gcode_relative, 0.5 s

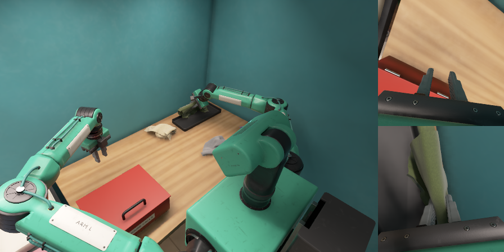R 787 -508 78, 65 0 -76, 76 -1 65, 20. L 663 165 153, 1 -1 -100, 35 -94 1, 31. Base. Camera -63 374 841, 56 -56 -61, -69 -72 3

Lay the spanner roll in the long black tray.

T1 G91 G1 X-20.3 Y1.9 Z-17.6 A-0.1 B-0.7 C0.0 S14.4
